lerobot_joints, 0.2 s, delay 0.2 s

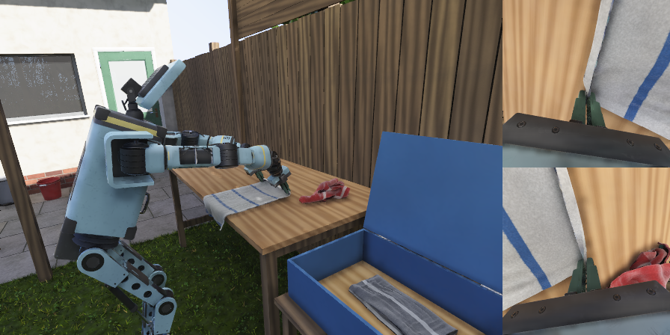R joints 108 5 -109 34 85 -50 -53, 761 -138 237, 47 0 -88, 88 0 47, 4. L joints 107 2 -110 32 86 -50 -52, 757 111 234, 46 -1 -89, -89 0 -46, 5. Torso joints 421. Base. Camera -41 -1282 776, 45 85 -28, 87 -48 -6
{"right_j1.pos": 107.9, "right_j2.pos": 4.7, "right_j3.pos": -109.2, "right_j4.pos": 33.8, "right_j5.pos": 85.5, "right_j6.pos": -49.7, "right_j7.pos": -52.9, "right_grip.pos": 4, "left_j1.pos": 107.4, "left_j2.pos": 1.5, "left_j3.pos": -109.6, "left_j4.pos": 31.5, "left_j5.pos": 86.4, "left_j6.pos": -49.7, "left_j7.pos": -52.4, "left_grip.pos": 4, "t1.pos": 421.1, "forward.pos": 0.0, "left.pos": 0.0, "turn_left.pos": 0.0}

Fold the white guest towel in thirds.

{"right_j1.pos": 107.8, "right_j2.pos": 4.9, "right_j3.pos": -109.3, "right_j4.pos": 34.0, "right_j5.pos": 85.3, "right_j6.pos": -49.3, "right_j7.pos": -52.6, "right_grip.pos": 4, "left_j1.pos": 107.4, "left_j2.pos": 1.5, "left_j3.pos": -109.5, "left_j4.pos": 31.3, "left_j5.pos": 86.4, "left_j6.pos": -49.7, "left_j7.pos": -52.5, "left_grip.pos": 4, "t1.pos": 421.2, "forward.pos": 0.0, "left.pos": -0.1, "turn_left.pos": 0.0}
